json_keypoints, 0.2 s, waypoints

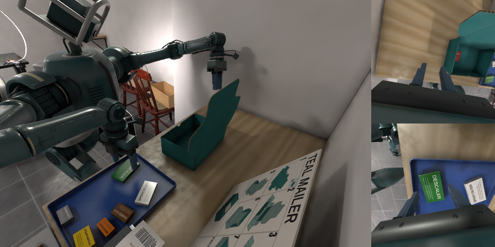R 310 -208 52, 0 0 -100, 99 -15 0, 73. L 554 244 185, 16 -29 -94, -36 -91 22, 34. Base. Camera 632 -559 512, -23 79 -56, 96 29 1
{"right": {"points": [309.7, -207.9, 172.2, 264.2, -201.3, 52.1, 355.8, -215.3, 52.3]}, "left": {"points": [535.0, 279.7, 298.2, 544.3, 220.2, 191.0, 563.7, 268.7, 179.2]}, "base": [0.0, 0.0, 0.000]}

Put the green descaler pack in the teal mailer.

{"right": {"points": [309.7, -208.0, 147.2, 264.2, -201.3, 27.1, 355.8, -215.3, 27.3]}, "left": {"points": [534.2, 279.0, 297.6, 543.9, 219.9, 190.2, 563.4, 268.5, 178.6]}, "base": [0.2, -0.1, 0.000]}
